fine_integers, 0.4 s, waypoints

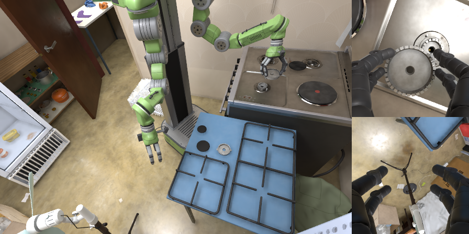R 387 -536 888, 25 -27 -93, 89 -32 33, 69, tips 18 -43 147, 18 42 147, -18 42 147, -18 -42 147. L 522 274 920, 28 -28 -92, -70 -71 0, 59, tips 18 43 147, 18 -32 146, -18 -52 147, -18 51 147. Base. Camera 846 -653 1659, -55 34 -76, 68 72 -16
38689,-53629,88797,22843,15577,753,6905,1842,-4276,14650,1842,4229,14682,-1842,4229,14682,-1842,-4233,14680,52187,27357,92001,27175,-11074,5575,5942,1842,4322,14713,1842,-3221,14605,-1842,-5161,14656,-1842,5097,14665,0,0,0

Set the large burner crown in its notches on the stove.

38681,-53626,88799,22831,15572,752,6967,1842,-4344,14578,1842,4263,14683,-1842,4263,14683,-1842,-4268,14681,44990,41135,91818,29643,-5396,6034,5958,1842,4354,14663,1842,-3213,14611,-1842,-3572,14631,-1842,3500,14632,-2,13,1
